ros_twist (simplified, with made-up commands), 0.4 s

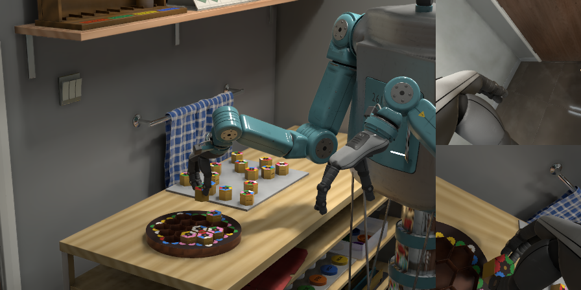R 443 -350 102, -1 0 -100, 6 -100 0, 32, tips 16 23 125, 21 70 125, 4 70 126. L 413 216 258, 0 0 -100, -100 0 0, 96, tips 15 12 123, 21 -106 124, 4 -106 125. Base. Camera 1230 1255 767, -44 -85 -29, -89 46 0

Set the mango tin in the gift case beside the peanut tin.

right_twist: {linear: {x: 0.035, y: 0.027, z: -0.046}, angular: {x: 0.00, y: -0.01, z: -0.29}}
right_gripper: {position: 0.018}
right_thumb: {thumb_x: 0.000, thumb_y: 0.000, thumb_z: 0.000}
right_index: {index_x: 0.000, index_y: 0.000, index_z: 0.000}
right_middle: {middle_x: 0.000, middle_y: 0.000, middle_z: 0.000}
left_twist: {linear: {x: 0.000, y: 0.000, z: 0.000}, angular: {x: 0.00, y: 0.00, z: 0.00}}
left_gripper: {position: 0.096}
left_thumb: {thumb_x: 0.000, thumb_y: 0.000, thumb_z: 0.000}
left_index: {index_x: 0.000, index_y: 0.000, index_z: 0.000}
left_middle: {middle_x: 0.000, middle_y: 0.000, middle_z: 0.000}
cmd_vel: {linear: {x: 0.000, y: 0.000}, angular: {z: 0.000}}
